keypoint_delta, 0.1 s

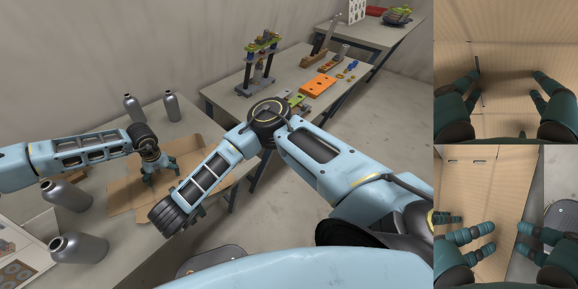R -93 563 197, 5 88 47, 60 35 -72, 29, tips 19 -22 109, 19 23 109, -19 23 109, -19 -23 109. L -207 557 289, 0 100 0, 91 0 42, 86, tips 19 52 131, 19 -51 131, -19 -53 131, -19 52 131. Base. Camera 573, 0 79 62, 100 0 0

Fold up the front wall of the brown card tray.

R493500511539508484503497499t500501500i500488495m500500499r500500500 L501515500501502498493497495t500499500i500497501m500501501r500509499 B500500500
